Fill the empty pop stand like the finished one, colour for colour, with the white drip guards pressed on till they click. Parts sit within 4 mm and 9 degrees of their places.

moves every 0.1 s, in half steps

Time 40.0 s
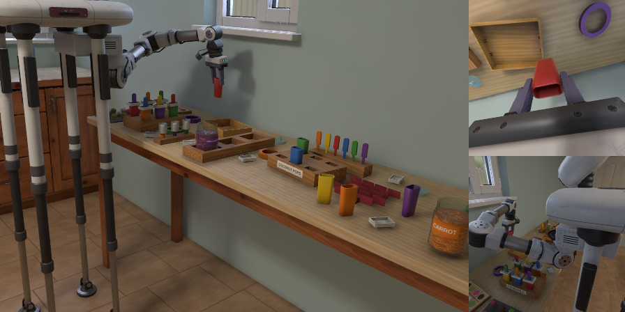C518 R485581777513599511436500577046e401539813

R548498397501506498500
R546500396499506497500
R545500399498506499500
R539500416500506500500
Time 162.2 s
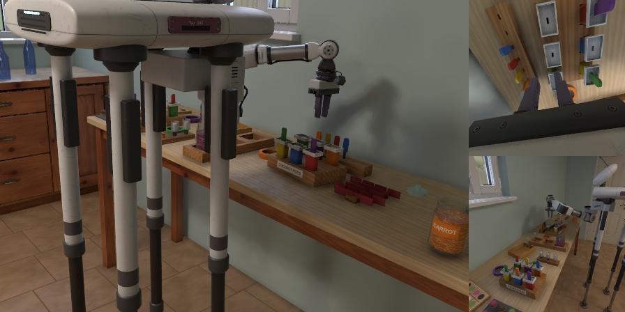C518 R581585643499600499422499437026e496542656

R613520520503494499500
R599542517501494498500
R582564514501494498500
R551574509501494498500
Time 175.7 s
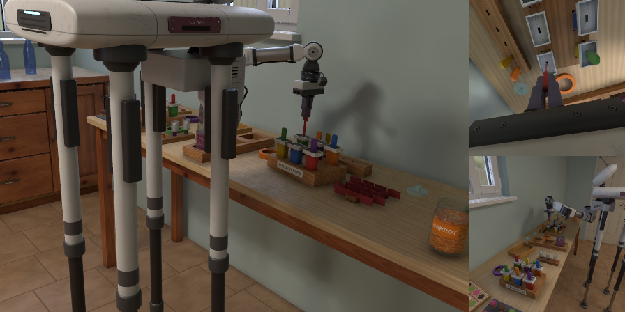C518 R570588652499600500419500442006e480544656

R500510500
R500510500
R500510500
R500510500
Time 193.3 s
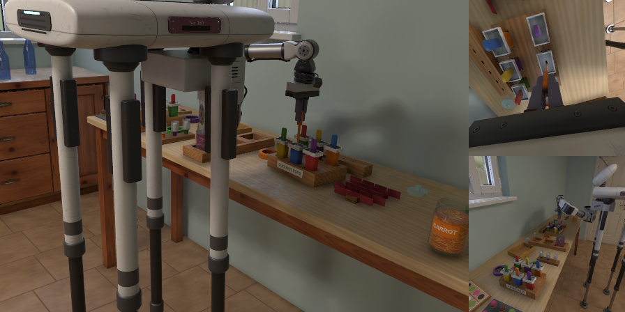C518 R560585622500600500418500442006e476540654

R500508500
R500502500
hold
hold
R502504501
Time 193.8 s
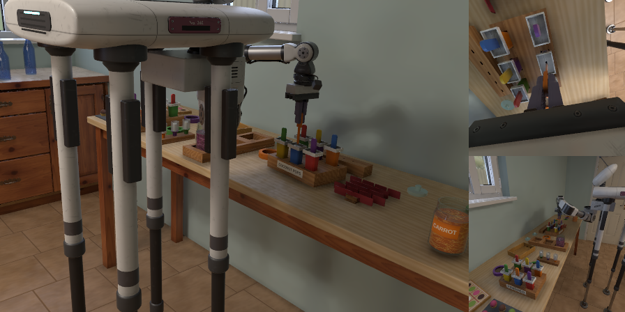C518 R560586622500600500418500442006e476540654

R501508503
R501510503
R499510502
R500510500
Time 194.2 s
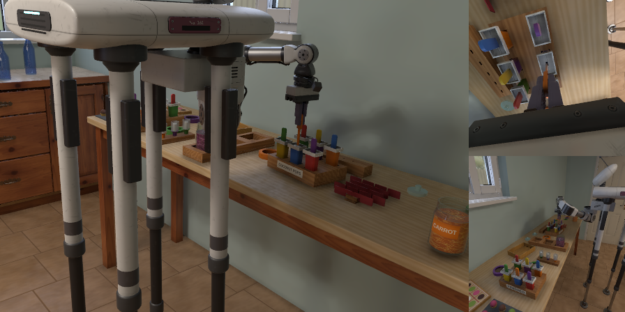C518 R560588623500600500418500442006e476541654

R498510499
R500510500
R500510500
hold
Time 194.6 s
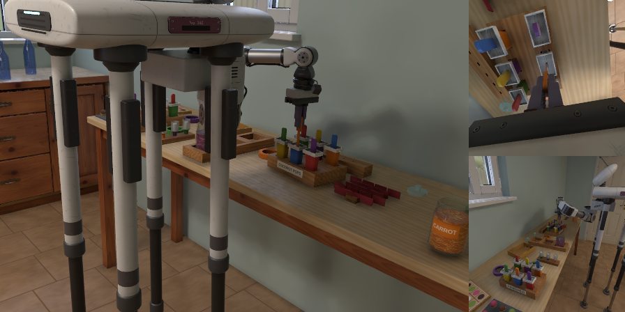C518 R560590622500600500419500442006e476542655

hold
hold
R500524500
R500546500
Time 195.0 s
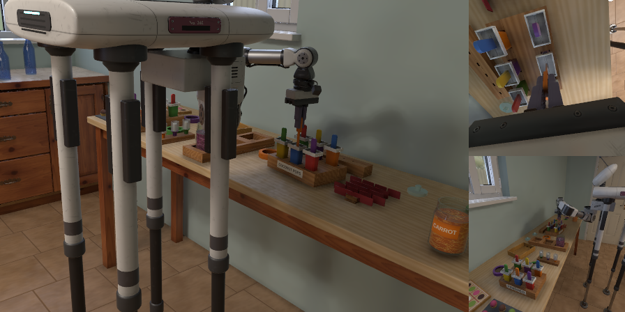C518 R560592622500600500419500442006e476542655

R498558499
R498552499
R498542499
R500532500500500500516
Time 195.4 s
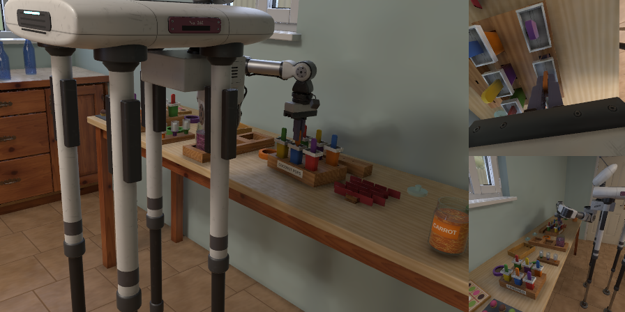C518 R560602622500600500418500442006e475547656

hold
R500506500
hold
hold
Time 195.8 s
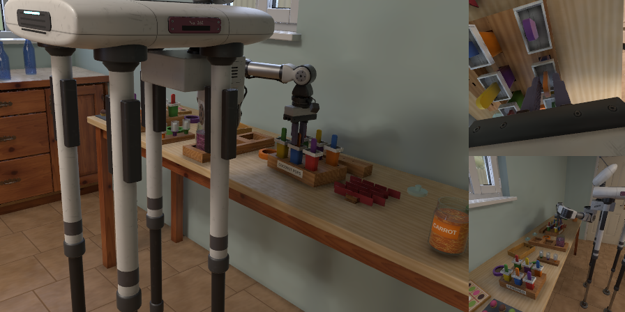C518 R560604622500600500419500442022e476548657

hold
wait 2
R500474500
R502448501500500500540
R502428501500500500540
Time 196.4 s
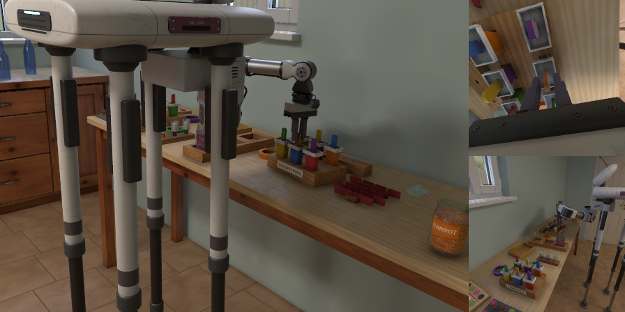C518 R560600622500600500419500442022e475546656

R504424502500500500540
R512418508500500500540
R520412514499500502540
R527410518499500502538
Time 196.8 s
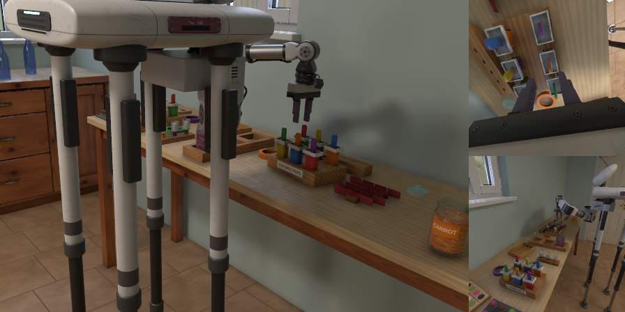C518 R561585623500600500419500442039e477539654

R531416519
R527430518
R521446512
R510470507
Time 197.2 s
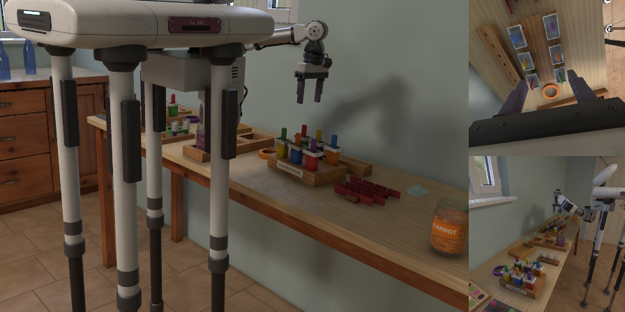C518 R567568627499600499418499442070e483533652

hold
hold
R500500500
hold
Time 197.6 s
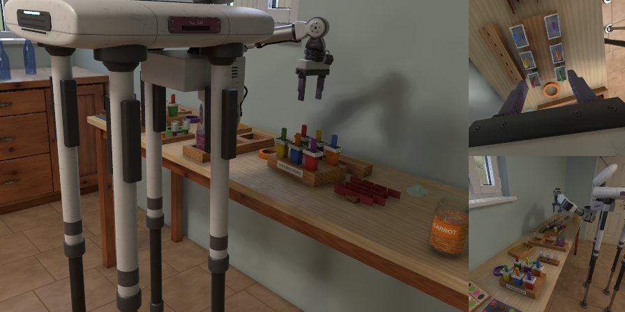C518 R567567627499600500418499442070e483532652

hold
hold
hold
hold
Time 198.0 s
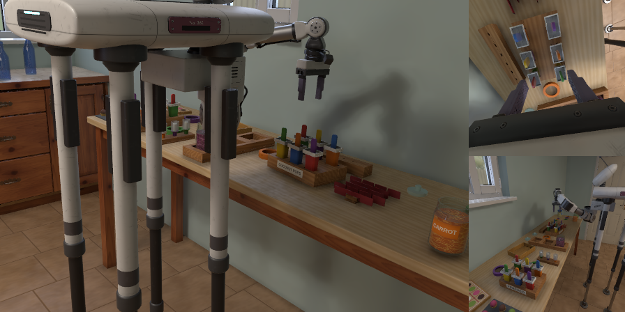C518 R567567627499600500418499442070e483532652

done
